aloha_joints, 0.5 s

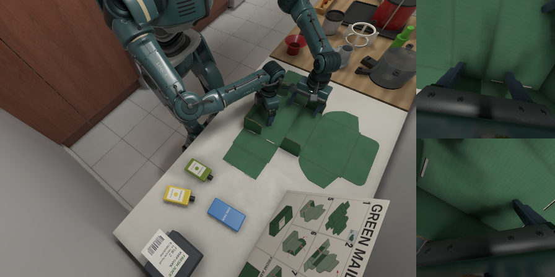R joints 51 14 -74 85 51 -91 16, 432 -18 13, 2 -1 -100, 77 -64 2, 110. L joints 66 14 -80 58 71 -78 -46, 553 78 32, 0 -7 -100, -100 -1 0, 88. Torso joints 400. Base. Camera 600 -525 710, -35 35 -87, 79 61 -8
[1.145, 0.243, -1.390, 1.019, 1.232, -1.369, -0.802, 0.80, 0.890, 0.236, -1.292, 1.484, 0.886, -1.591, 0.272, 1.00, 0.400, 0.000, 0.000, 0.000]

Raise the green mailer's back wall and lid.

[1.199, 0.203, -1.382, 0.841, 1.226, -1.410, -0.915, 0.80, 0.877, 0.233, -1.293, 1.447, 0.891, -1.558, 0.245, 1.00, 0.400, 0.000, 0.000, 0.000]
